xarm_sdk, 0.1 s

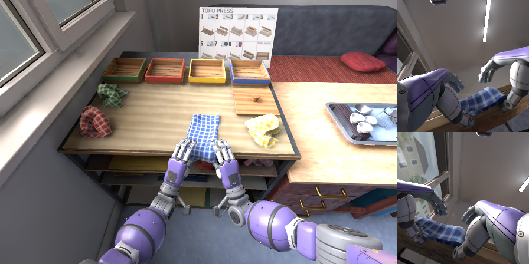R 520 -57 13, 91 39 -11, 13 -1 99, 70, tips 15 4 124, 21 89 125, 4 89 125, -12 90 121. L 524 22 13, 89 -45 -11, -12 0 -99, 69, tips 15 -5 125, 21 -89 125, 4 -89 126, -13 -90 122. Base. Head 0 50. Camera 172 0 541, 64 0 -77, 0 -100 0
right.set_servo_cartesian([520.4, -56.6, 12.7, 96.6, -3.1, 112.7])
right.set_gripper_position(616)
right.move_thumb(15.0, 4.4, 124.4)
right.move_index(20.8, 88.9, 125.3)
right.move_middle(4.1, 89.2, 125.4)
right.move_ring(-12.4, 89.9, 121.4)
left.set_servo_cartesian([523.7, 22.1, 12.7, -96.5, -3.0, -116.6])
left.set_gripper_position(613)
left.move_thumb(14.5, -4.8, 124.8)
left.move_index(21.2, -89.2, 125.3)
left.move_middle(3.8, -88.9, 125.5)
left.move_ring(-12.8, -89.6, 121.7)
base.move(0.0, 0.0, 0.0)
head.move(0.1, 50.0)

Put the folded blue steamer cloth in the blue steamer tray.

right.set_servo_cartesian([514.4, -56.6, 14.7, 96.6, -3.1, 112.7])
right.set_gripper_position(620)
right.move_thumb(15.1, 4.0, 124.4)
right.move_index(20.8, 89.1, 125.3)
right.move_middle(4.1, 88.9, 125.5)
right.move_ring(-12.3, 90.1, 121.4)
left.set_servo_cartesian([518.7, 22.1, 13.7, -96.4, -2.9, -116.6])
left.set_gripper_position(615)
left.move_thumb(14.5, -4.6, 124.8)
left.move_index(21.1, -89.4, 125.3)
left.move_middle(3.8, -89.1, 125.6)
left.move_ring(-12.8, -89.8, 121.7)
base.move(0.1, 0.1, 0.0)
head.move(0.0, 50.0)
